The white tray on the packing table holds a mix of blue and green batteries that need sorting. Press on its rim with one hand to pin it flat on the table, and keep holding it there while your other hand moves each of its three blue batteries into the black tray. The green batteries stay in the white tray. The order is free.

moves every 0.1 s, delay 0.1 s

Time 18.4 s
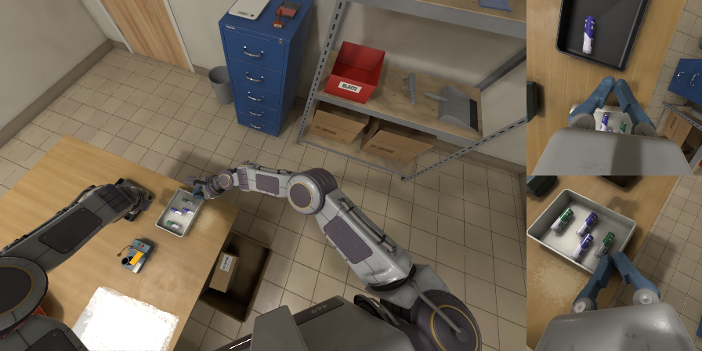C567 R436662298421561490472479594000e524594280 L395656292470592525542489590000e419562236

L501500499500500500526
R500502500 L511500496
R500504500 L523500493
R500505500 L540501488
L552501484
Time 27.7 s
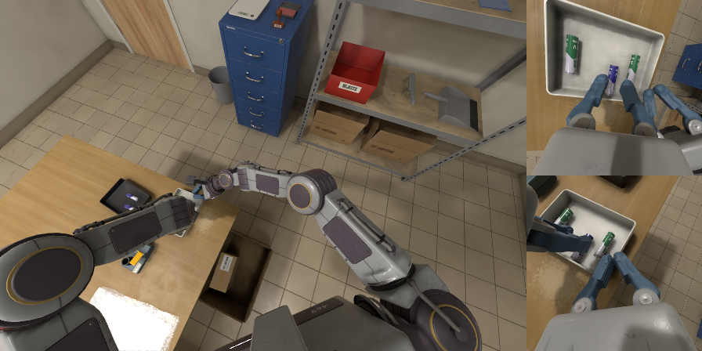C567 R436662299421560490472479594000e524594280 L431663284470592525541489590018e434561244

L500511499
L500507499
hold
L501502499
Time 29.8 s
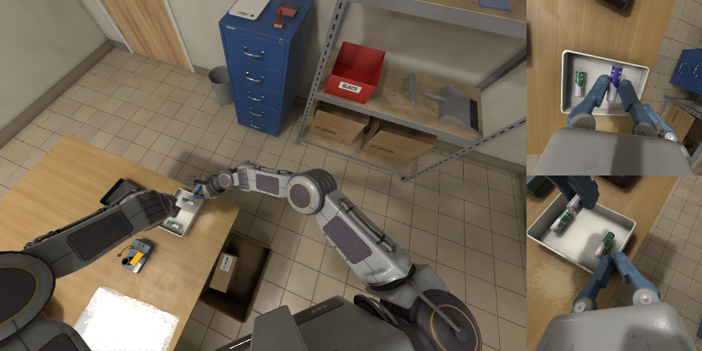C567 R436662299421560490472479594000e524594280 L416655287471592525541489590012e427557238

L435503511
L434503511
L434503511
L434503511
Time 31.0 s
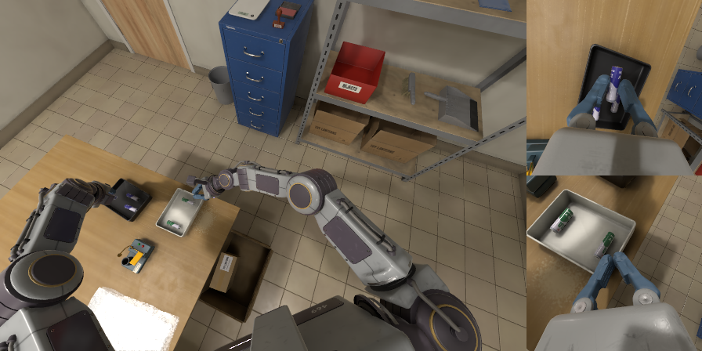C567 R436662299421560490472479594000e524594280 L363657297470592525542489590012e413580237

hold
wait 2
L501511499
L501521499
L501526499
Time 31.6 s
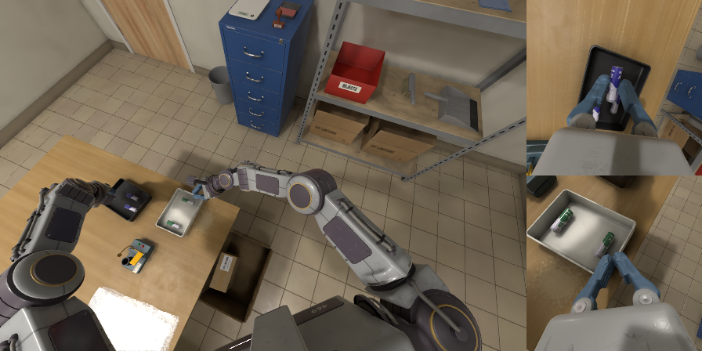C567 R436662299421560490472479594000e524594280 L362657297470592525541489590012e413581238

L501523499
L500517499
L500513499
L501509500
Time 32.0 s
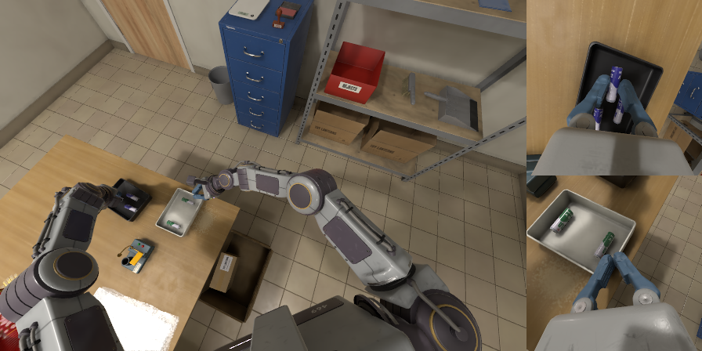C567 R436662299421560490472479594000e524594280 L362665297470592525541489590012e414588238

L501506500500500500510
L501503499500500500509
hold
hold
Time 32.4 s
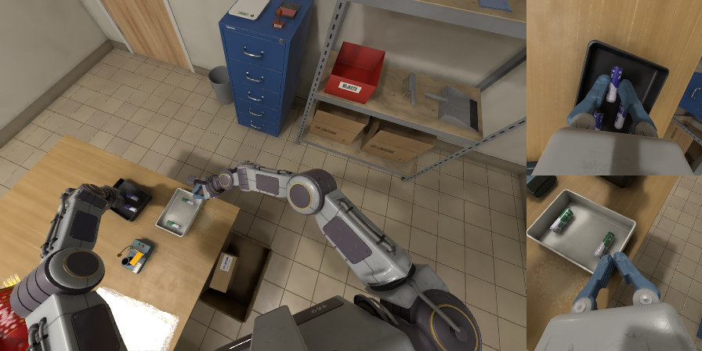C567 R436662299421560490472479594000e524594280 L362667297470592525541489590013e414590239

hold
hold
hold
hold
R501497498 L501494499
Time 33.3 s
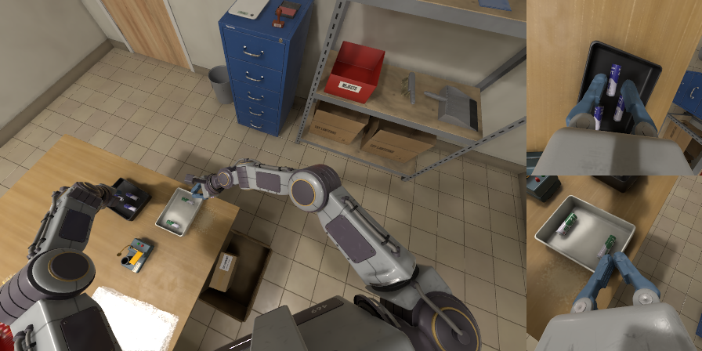C568 R436657298421561490472479594000e525590281 L363662297470592525542489590021e413586238

R517455497500500500540 L505457494500500500540
R524457495500500500540 L508457490499500499540
R529461494500499500540 L511458488499500499540
R528466495500499500540 L511463488499500500535
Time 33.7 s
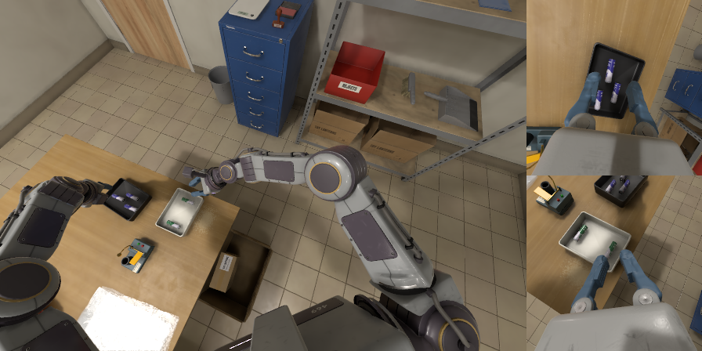C567 R442642297421561491473478594021e530575283 L364647295470592525542489590042e413572235

R524473495500499500540 L510470490
R516483496499500500538 L506482493
R508491498 L503491496
hold
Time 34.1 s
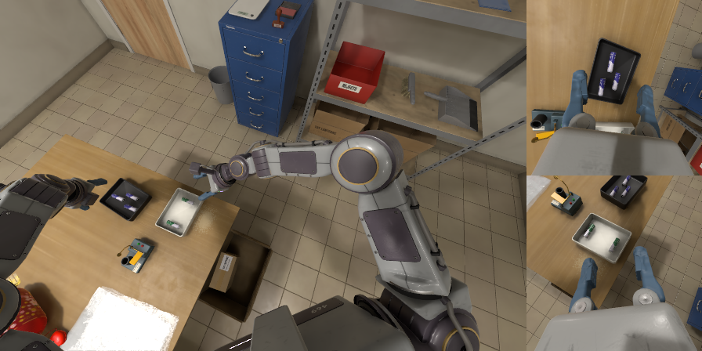C567 R450634296421561491473479594057e538564283 L367638291470592525542489590072e414561231

R500499500500499500500
hold
hold
hold
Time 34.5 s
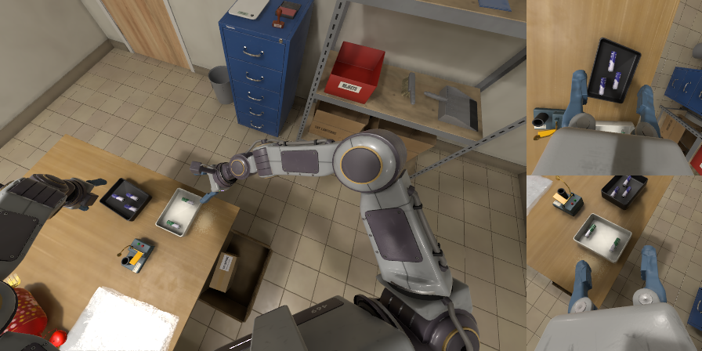C567 R450633296421561490472479594072e539564283 L367638291470592525542489590072e414561230

hold
L499500501
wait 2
L500500501
hold
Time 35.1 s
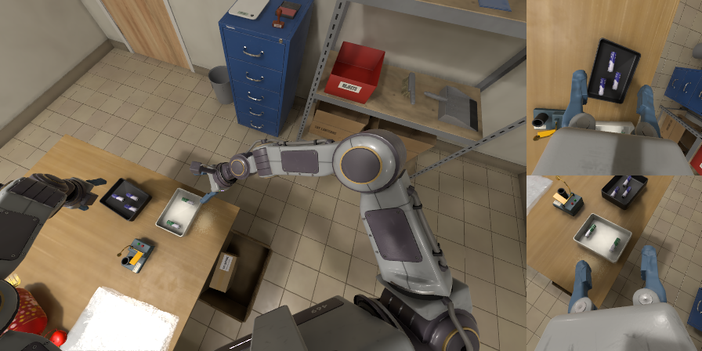C567 R450633296421561490472479594072e539564283 L367638291470592525542489590072e414561231

hold
hold
hold
hold
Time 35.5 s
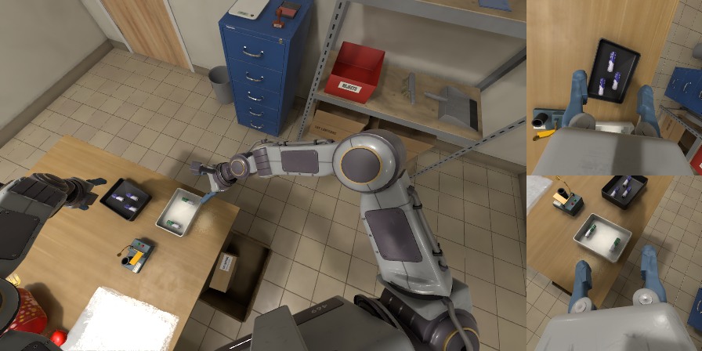C567 R450633296421561490472479594072e539564283 L367638292470592525542489590072e414561231

hold
hold
hold
hold
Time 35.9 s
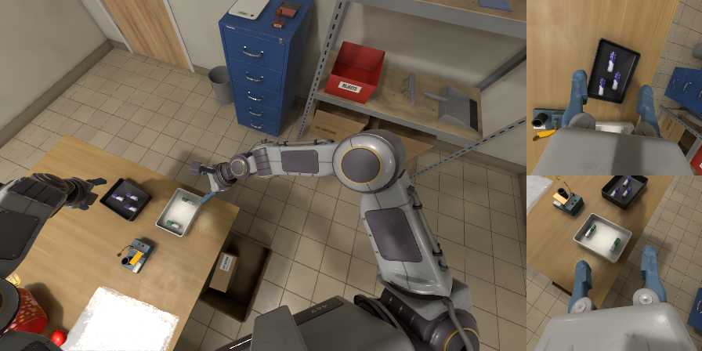C567 R450633296421561490472479594072e539564283 L367638292470592525542489590072e414561231

done
